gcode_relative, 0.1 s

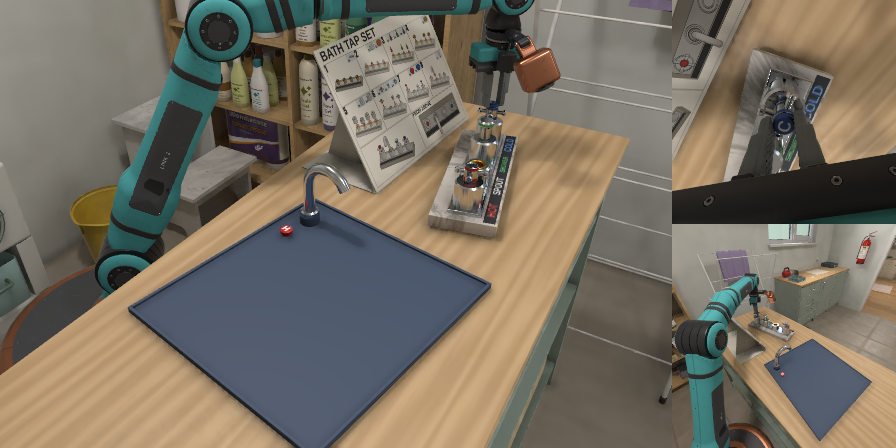R 871 120 129, 0 0 -100, 98 22 0, 21. Base. Camera 567 -1077 652, -2 82 -58, 100 2 -1

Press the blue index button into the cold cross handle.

G91 G1 X0.5 Y0.0 Z3.4 A0.0 B0.0 C0.0 S0.1
